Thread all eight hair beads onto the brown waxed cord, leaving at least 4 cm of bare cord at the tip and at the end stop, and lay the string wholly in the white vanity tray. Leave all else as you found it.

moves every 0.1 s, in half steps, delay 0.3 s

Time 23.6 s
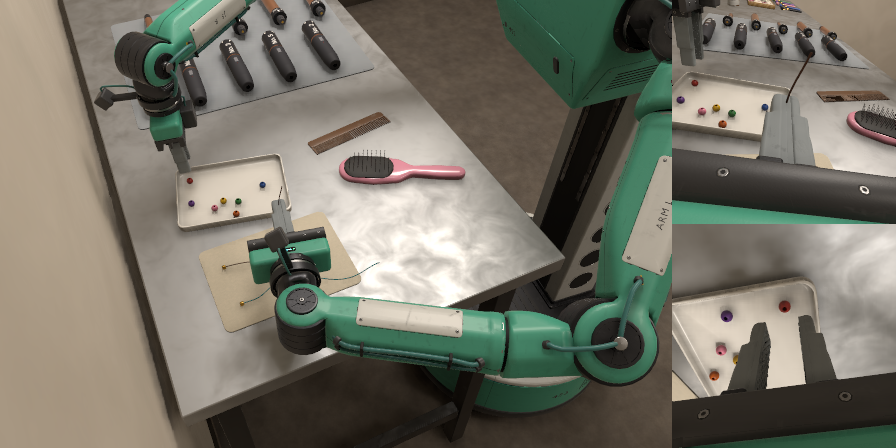C550 R429687442502600499478501598024e481623520 L477668405478505597597500522000e582662342

hold
hold
R502514502
R502528502
R502526502 L502498502499500496500
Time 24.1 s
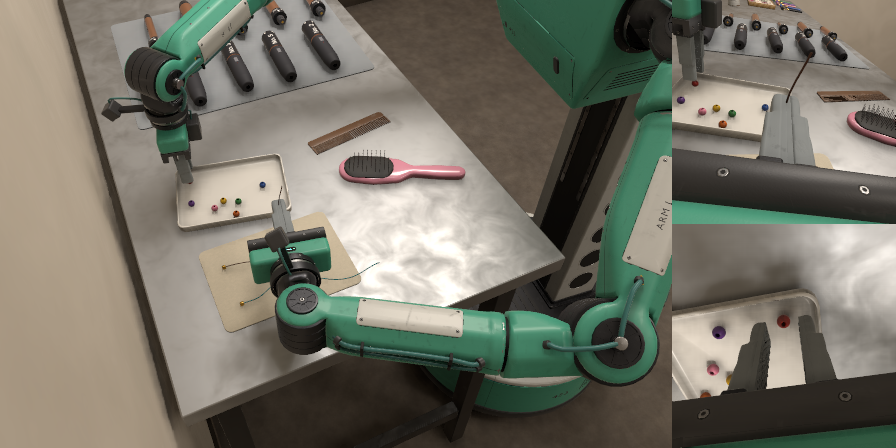C550 R429690442500600500478500598024e481624519 L477668405478505597597500522000e582662342

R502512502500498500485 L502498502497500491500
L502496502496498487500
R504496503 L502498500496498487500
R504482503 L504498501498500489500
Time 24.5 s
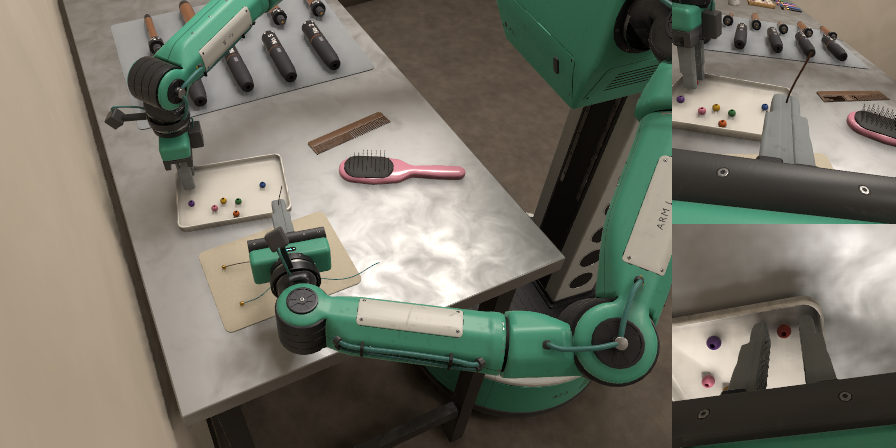C550 R429695442500600500478500598024e482627518 L477668405478506597597499522000e582662342

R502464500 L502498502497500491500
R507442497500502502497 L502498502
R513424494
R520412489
